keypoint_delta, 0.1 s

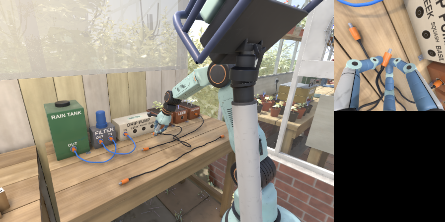R -53 452 937, -35 91 22, 32 -10 94, 7, tips 0 -24 145, 6 2 148, -3 2 146. Base. Camera 527, 0 32 95, 100 -1 0

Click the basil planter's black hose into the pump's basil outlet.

R514505520478497504535485564t500534479i456477449m540477452 B500500500
